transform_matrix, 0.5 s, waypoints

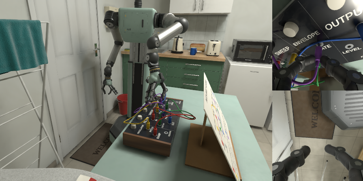R 86 -276 630, 12 -5 -99, 1 100 -5, 25, tips 0 -22 145, 23 102 129, 0 20 147, -23 102 129. L 711 301 905, 37 29 -88, -66 75 -3, 6, tips 0 13 144, 23 -80 144, 0 -11 146, -23 -78 145. Base. Camera 1573 342 1281, -91 -19 -36, -21 98 1
right matrix: -0.992 0.010 0.124 0.086 0.004 0.999 -0.049 -0.276 -0.124 -0.048 -0.991 0.630; gripper: 0.025; thumb: 0.000 -0.022 0.145; index: 0.023 0.102 0.129; middle: 0.000 0.020 0.147; ring: -0.023 0.102 0.129
left matrix: -0.656 -0.660 0.366 0.711 -0.595 0.751 0.288 0.301 -0.465 -0.029 -0.885 0.905; gripper: 0.006; thumb: 0.000 0.013 0.144; index: 0.023 -0.080 0.144; middle: 0.000 -0.011 0.146; ring: -0.023 -0.078 0.145
base: 0.000 0.000 0.000

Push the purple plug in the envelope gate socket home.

right matrix: -0.992 0.007 0.125 0.087 0.001 0.999 -0.050 -0.275 -0.126 -0.050 -0.991 0.630; middle: 0.000 0.021 0.147
left matrix: -0.663 -0.658 0.356 0.710 -0.594 0.753 0.285 0.300 -0.455 -0.023 -0.890 0.883; gripper: 0.000; thumb: 0.000 -0.016 0.126; index: 0.023 -0.079 0.145; middle: 0.000 0.031 0.115; ring: -0.023 -0.079 0.145
base: 0.000 0.000 -0.001
